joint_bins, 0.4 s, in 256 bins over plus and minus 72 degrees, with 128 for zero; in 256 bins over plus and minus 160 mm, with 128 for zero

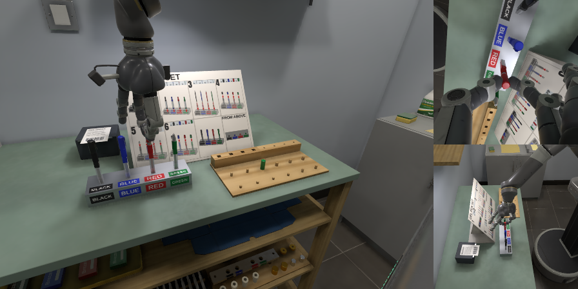R joints -4 41 -3 95 -9 46 -12, 664 19 168, 7 0 -100, 100 -1 7, 6, tips 0 -16 175, 30 99 175, 0 13 179, -30 95 176. Torso joints 867. Camera 169 194 389, 69 -56 -46, -62 -79 3

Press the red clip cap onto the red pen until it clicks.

128 130 128 128 129 125 129 0 128 128 128 128 128 128 128 128 128 128 128 128 128
